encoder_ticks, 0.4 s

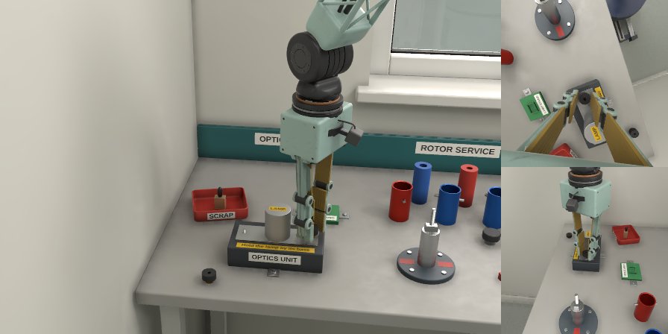R joints 45 47 99 0 34 -15, 601 -567 81, 0 0 -100, 49 87 0, 33. Torso joints 164. Base. Camera 572 499 745, 12 -88 -46, -99 -14 0
2558,2581,3177,2048,2434,1874,33,164,0,0,2048

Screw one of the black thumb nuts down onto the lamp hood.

2558,2581,3177,2048,2434,1444,33,164,0,0,2048
